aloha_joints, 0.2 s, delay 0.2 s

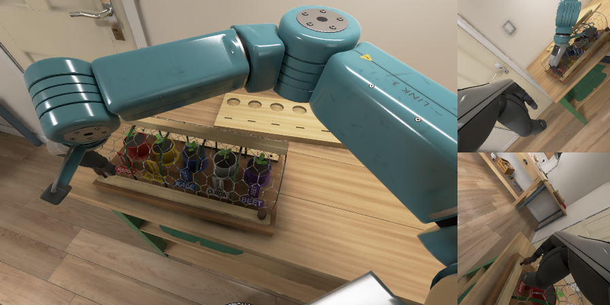R joints 112 1 -92 96 61 -69 50, 499 135 85, 15 -10 -98, 65 76 2, 15, tips 15 25 124, 15 68 125, 7 43 74. L joints 115 84 -64 107 111 -88 -11, 447 382 239, 0 0 -100, -77 64 0, 15, tips 15 -25 124, 15 -68 125, 6 -43 74. Torso joints 173. Base. Head -20 50. Camera 200 -27 400, 60 -22 -77, -34 -94 0
[2.015, 1.473, -1.119, 1.869, 1.938, -1.537, -0.187, 0.16, 0.015, -0.025, 0.124, 0.015, -0.068, 0.125, 0.006, -0.043, 0.074, 1.951, 0.011, -1.600, 1.674, 1.072, -1.197, 0.867, 0.16, 0.015, 0.025, 0.124, 0.015, 0.068, 0.125, 0.007, 0.043, 0.074, 0.173, 0.000, 0.000, 0.000, -0.350, 0.874]

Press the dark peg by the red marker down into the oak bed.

[2.016, 1.472, -1.119, 1.867, 1.937, -1.539, -0.187, 0.16, 0.016, -0.026, 0.124, 0.016, -0.068, 0.126, 0.006, -0.043, 0.074, 1.925, 0.014, -1.625, 1.680, 1.056, -1.191, 0.873, 0.15, 0.015, 0.026, 0.124, 0.015, 0.067, 0.126, 0.007, 0.043, 0.073, 0.172, 0.000, 0.000, 0.000, -0.348, 0.874]
